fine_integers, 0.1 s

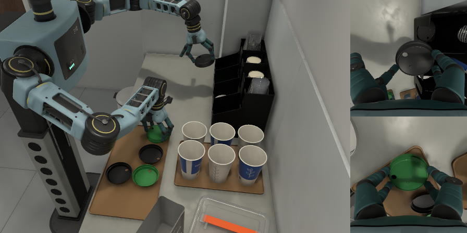R 408 -31 28, 0 1 -100, 87 -50 0, 70, tips 18 -44 131, 19 43 131, -19 43 131, -19 -43 131. L 548 329 169, 25 -1 -97, 97 -5 25, 112, tips 20 52 130, 19 -92 115, -19 -29 132, -19 61 131. Base. Camera 591 -845 855, -10 74 -67, 99 13 0
40828,-3109,2789,-27133,-15710,-47,7026,1790,-4351,13102,1857,4295,13107,-1857,4277,13126,-1857,-4296,13140,54757,32905,16923,21406,20312,2651,11170,1958,5245,13018,1857,-9246,11463,-1857,-2920,13218,-1857,6118,13087,0,0,0

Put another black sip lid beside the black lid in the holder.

40891,-3188,2591,-27168,-15721,-40,5575,1770,-3759,13118,1957,3396,13106,-1757,3472,13125,-1757,-3524,13134,56817,37624,18233,20803,20451,3095,11170,1927,4776,13069,1857,-9269,11464,-1857,-2210,13099,-1857,6071,13106,6,12,-1
